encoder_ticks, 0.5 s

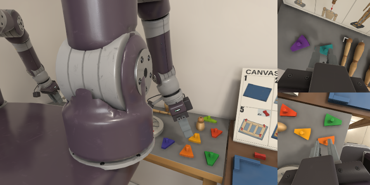R joints 0 -3 80 73 -47 31 115, 405 -273 81, 12 -38 -92, -96 -28 -1, 23. L joints 36 45 33 63 44 22 -74, 546 469 66, 46 1 -89, 2 -100 0, 22. Torso joints 702. Base. Camera -139 -314 383, 89 36 -29, 37 -93 -2
2048,2013,2962,2880,1512,2401,3360,23,2456,2564,2425,2761,2551,2296,1212,22,702,0,0,2048

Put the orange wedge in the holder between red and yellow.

2063,2047,2983,2841,1501,2405,3407,23,2456,2563,2425,2761,2550,2296,1212,22,702,0,0,2048
